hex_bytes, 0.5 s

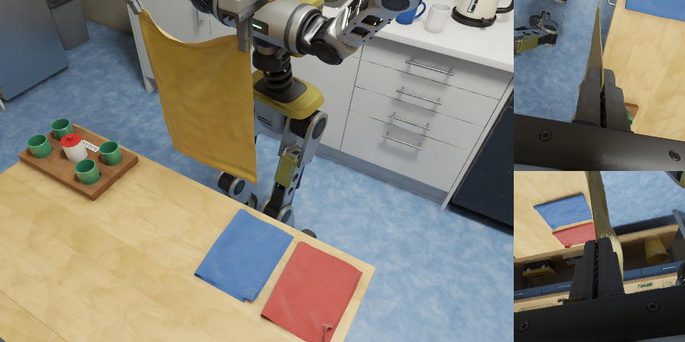R -276 408 918, 43 86 -26, 51 0 86, 2. L -21 419 768, 0 100 0, -51 0 -86, 2. Base. Camera 1691, 1 72 69, 100 -1 0

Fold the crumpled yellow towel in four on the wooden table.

800800800800800800FEF800800800800800800FEE800800800
